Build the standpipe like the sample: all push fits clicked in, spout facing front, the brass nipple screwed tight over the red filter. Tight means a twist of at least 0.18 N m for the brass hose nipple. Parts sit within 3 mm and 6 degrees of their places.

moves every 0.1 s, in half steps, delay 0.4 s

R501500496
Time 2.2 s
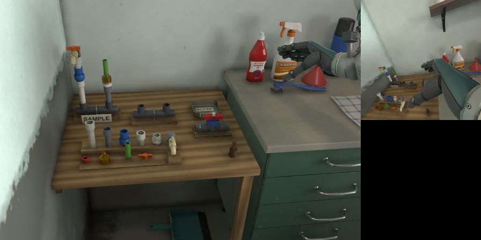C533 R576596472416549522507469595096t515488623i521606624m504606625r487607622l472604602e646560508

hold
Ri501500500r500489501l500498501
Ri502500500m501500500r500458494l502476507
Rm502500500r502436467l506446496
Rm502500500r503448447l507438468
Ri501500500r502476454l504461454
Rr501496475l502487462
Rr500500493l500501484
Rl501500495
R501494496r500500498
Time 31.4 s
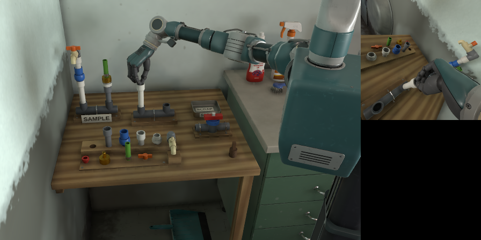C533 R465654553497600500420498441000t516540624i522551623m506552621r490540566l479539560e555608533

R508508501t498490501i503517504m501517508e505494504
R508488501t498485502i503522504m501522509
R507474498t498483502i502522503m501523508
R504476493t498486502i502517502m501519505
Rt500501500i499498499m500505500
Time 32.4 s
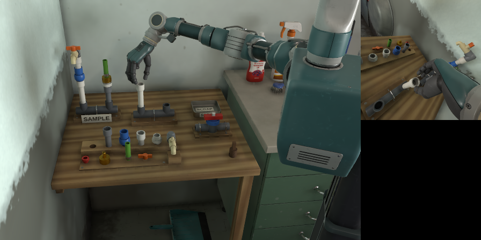C533 R466650554499600500420499440031t514527625i525571627m507574629r490540566l479539560e556606534

R492468474505498504500t500495500i500505500m500505499
R483478450506498506500
R471502427510496508500t500495500i500505500m500505500
R464522412513494511500t500494500i500506500m500506500
R461534403515494511500e499522496
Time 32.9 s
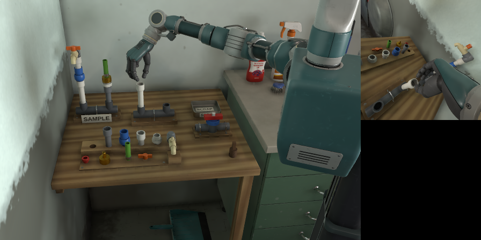C533 R465647553498600500420499440019t515529624i524564625m506564626r490540566l479539560e556605534

R458538399515494513500t500494500i500506500m500506500e496520492
R459538400516492516500
R459538400516492516500
R459538402516494514500
R458534404515494513500
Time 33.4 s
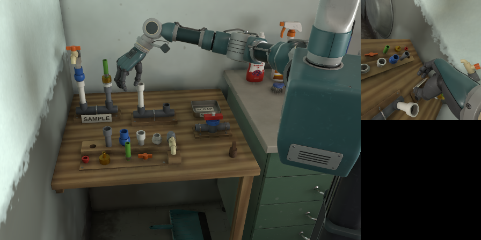C533 R456650534491599510422499437035t515522624i524572625m506572625r490540566l479539560e558609534

R461534409513494511500
R465532421509496509500
R475532441506498506500
R487534464
R495534484e492510491
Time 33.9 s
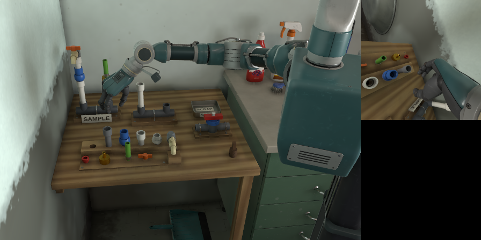C533 R445659511478595522426499433042t515519624i524575625m506575625r490540566l479539560e554614530

R500532494
R501530496t500506500i500494500m500495500
R503534497i500489500m500489500
R503532499i500495500
R503526499t500504500i500495500m500495500
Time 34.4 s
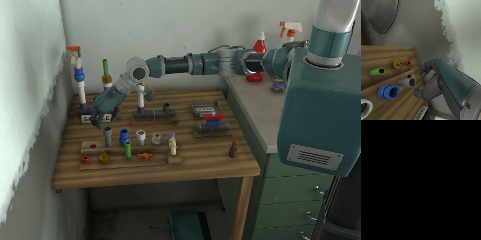C533 R440668501475593526427499432042t515519624i524575625m506575625r490540566l479539560e548619525

R501516496t500504500i500497500m500498500
R501508496t501503499i499497499
Rt501507498i499496499m500495498r500500498l500500498
Rt502513496i499494498m500493497r500500497l501500497
Rt502515496i499493498
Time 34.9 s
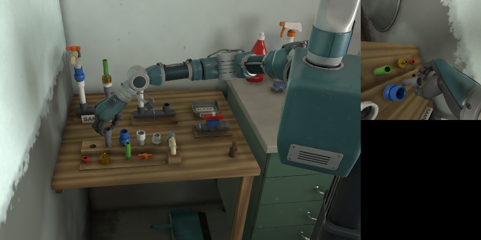C533 R440675501474593526427499432027t515524624i524567625m506566625r490540566l479539560e548622524

Rt502515496i499492498m499493497r500500497l501501497
Rt502515496r500500497
R501498496t502516496m499492497l500500498
R501486498i499491498r500500497l500500498
R501470498l500500498
R503444499t502517496r500501497l500501498
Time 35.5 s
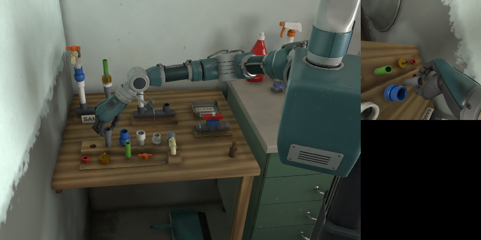C533 R440676501474593525427499432024t515526624i524566625m506564624r490540562l479540556e548622524

R506428502500502500500
R518414516500504500500t502518495r500501498l500501498
R534414532500506500500i498490497m500492497r500501498
R555430556500508500500l500501499
R571458572500510500500r500501499e570468542
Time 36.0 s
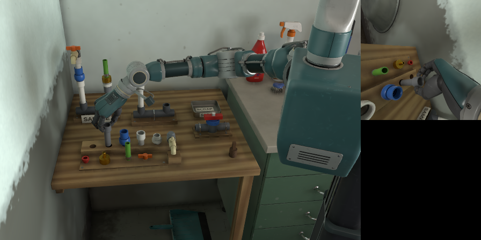C533 R440668501474593525427499432023t515526624i524565625m506564624r490541558l479540553e548621525

R579480581500510500500
R580492582500512500500
R580498582501512498500
R580498583501512498500
R580496583500510500500
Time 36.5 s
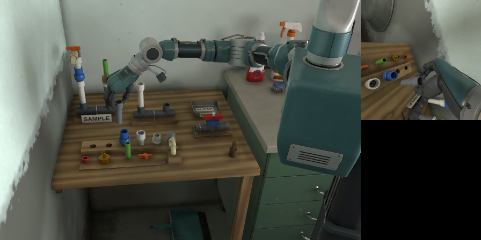C533 R452653514476593527423499437023t515526624i523565625m506564624r490542556l478542551e559613533

R580496583500510500500
R580498582500510500500
R579496581500510500500
R572498575501508498500
R561500564500506500500
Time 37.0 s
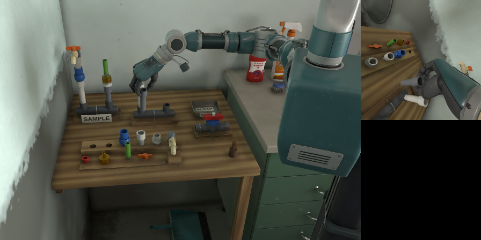C533 R472652535478593529417498444023t515526624i523565625m506564624r490542556l478542551e580607540

R542514544500504500500
R526524523500504500500
R511520506
hold
Rt501518495i499490497r499501500
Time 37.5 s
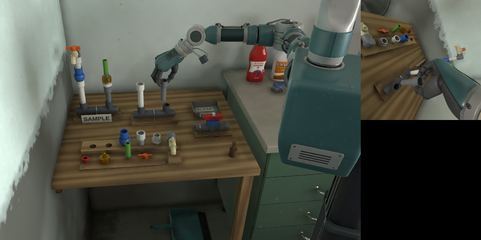C533 R489652554481593531413498450023t515526624i523565625m506564624r490542556l478542551e598600541

hold
hold
R500504500493500496500
R497510501487500494500
R496512499
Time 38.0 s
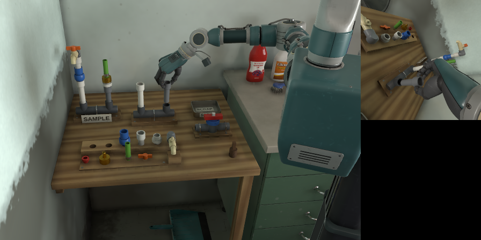C533 R491655556481593531413499451023t514526624i524565625m506564625r490543556l478542551e600599541

R499512497496500499500
R503514497
R503522497
R501526496
R501526496
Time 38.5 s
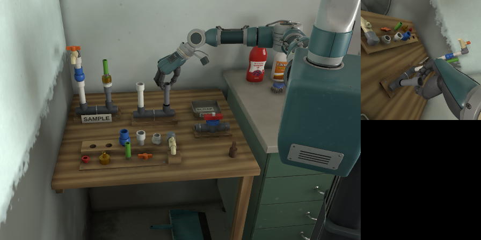C533 R491658557484595525413498451023t514527624i524565625m506564625r490543556l478542551e598601541

R501516496
hold
hold
R501500498t501513497i499493498m500494498
R501502498t500505499i500497499m500498499
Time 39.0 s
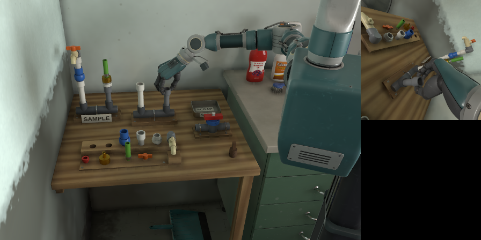C533 R491663557484595525413498451023t514527624i524565625m506564625r490543556l478542551e597602541

R501498498t500499500i500501500m500501500
R503494497t500499500
R503488499495500496500t500498500i500502500m500502500
R502480501489500494500i500502500m500502500
R500474500486500491500
